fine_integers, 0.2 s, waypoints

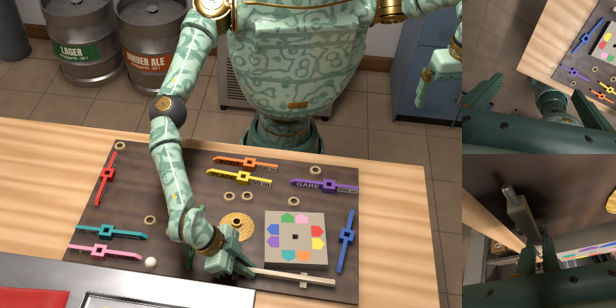R 662 -202 813, 17 65 -74, -97 25 0, 11. L 481 240 1153, 0 0 -100, 0 -100 0, 110. Base. Camera 1270 -294 1890, -67 6 -74, 9 100 -1
66154,-20223,81315,-15279,19761,5917,1086,48106,24033,115290,31411,-1,-63,11000,0,0,0

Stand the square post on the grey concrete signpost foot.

66108,-20210,82855,-15277,19759,5906,0,48089,24041,115301,31410,-1,-60,11000,-14,0,0
